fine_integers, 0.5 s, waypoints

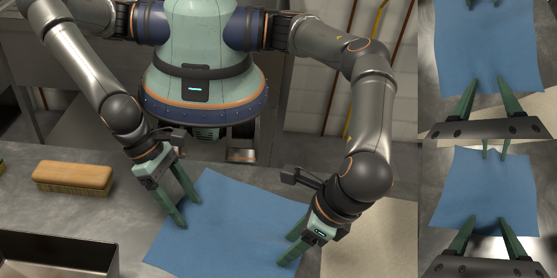R 508 46 16, 15 51 -85, 96 -28 1, 54. L 570 240 16, -10 -33 -94, -96 28 0, 46. Camera 986 155 608, -76 -11 -65, -14 99 0
50845,4642,1621,-21861,-16478,-6368,5399,56958,24014,1564,17027,-22801,3055,4559

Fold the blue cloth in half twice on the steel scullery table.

50845,4650,1223,-21915,-16536,-6316,4500,56981,24046,1075,16997,-22913,2995,4444
